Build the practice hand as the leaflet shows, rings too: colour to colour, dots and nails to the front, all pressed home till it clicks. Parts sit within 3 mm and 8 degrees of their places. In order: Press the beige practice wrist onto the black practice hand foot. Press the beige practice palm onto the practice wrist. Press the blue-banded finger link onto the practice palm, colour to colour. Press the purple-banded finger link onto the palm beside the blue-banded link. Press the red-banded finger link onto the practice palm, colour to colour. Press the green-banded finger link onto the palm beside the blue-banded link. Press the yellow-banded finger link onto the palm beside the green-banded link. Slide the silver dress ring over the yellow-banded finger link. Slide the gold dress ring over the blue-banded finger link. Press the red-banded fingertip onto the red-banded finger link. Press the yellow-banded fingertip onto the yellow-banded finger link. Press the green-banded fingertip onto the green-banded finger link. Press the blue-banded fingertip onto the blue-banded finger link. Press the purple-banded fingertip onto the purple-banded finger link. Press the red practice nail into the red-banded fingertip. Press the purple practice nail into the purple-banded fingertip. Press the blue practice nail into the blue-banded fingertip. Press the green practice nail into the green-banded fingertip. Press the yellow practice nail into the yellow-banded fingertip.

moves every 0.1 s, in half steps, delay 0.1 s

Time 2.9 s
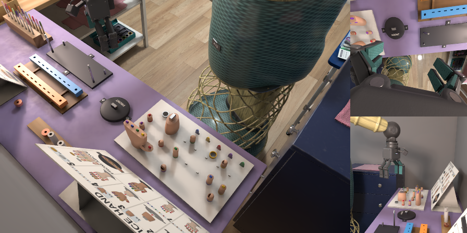C555 R448638423500600500454500589112e473547536

hold
B500500505
B500500518
R502500498 B500500535
B500500550
R501500496 B500500560
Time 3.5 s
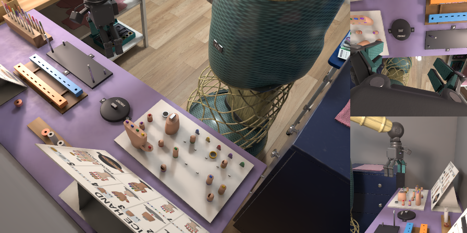C555 R453638413501600500447500585112e470547529

R501500496 B500500565
B500500566
B500500561
B500500550
B500500536
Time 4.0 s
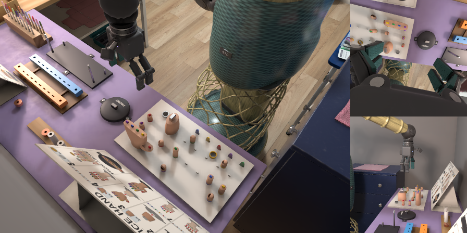C555 R476638382500600501429500571112e465547500

R498498502 B500500518
R499498504
hold
hold
hold
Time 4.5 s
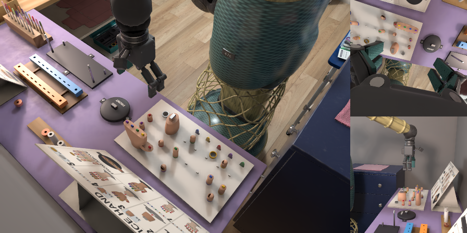C555 R481638378500600500426500567112e465547492

R500500500
hold
hold
hold
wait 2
R500502500e497492496
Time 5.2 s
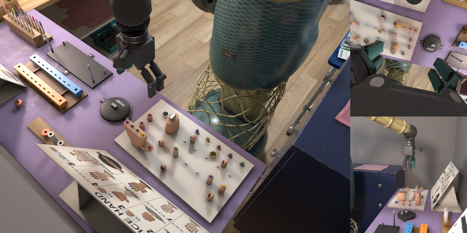C555 R480638378500600500426500567112e465547492

Re497486494
Re495478493
Re495476491
Re494470489
Re494470487
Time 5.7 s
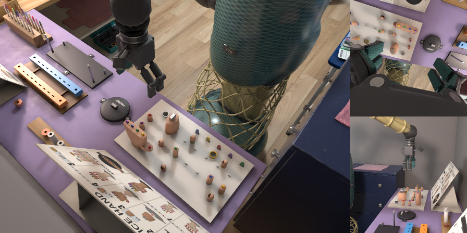C555 R480638378500600500426500567112e464543491

Re494468487
Re494470487
Re494470489
R502498500e494474489
Re497478490
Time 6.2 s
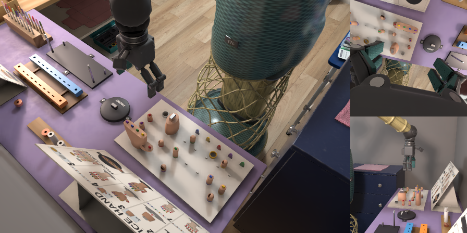C555 R480638378500600501426500567112e462534487

hold
R500498500e498492498
hold
hold
hold
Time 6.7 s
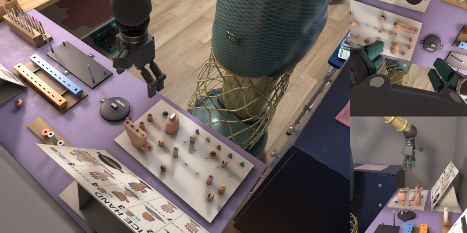C555 R480638378500600500426500567112e461531486

hold
R508506501500498500460
R520514501500498500460
R534534499500498500460
R544552499500496500460
R555570500500494500460e512506456
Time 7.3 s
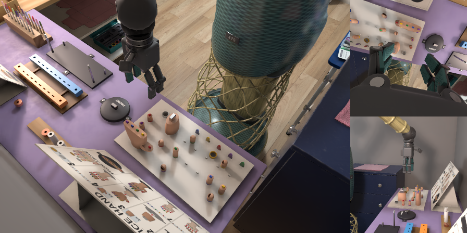C555 R484642378500600500425500566071e463531483

R561580501500492500470e512510448
R559584501500494500500e515512441
R553578500500494500500e516512443
R542568500e515514449
R531556501
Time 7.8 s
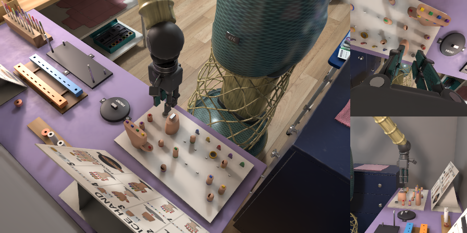C555 R499663378500600501421499562030e467533469

R518538501498498498500
R508524501
R502512502
hold
hold
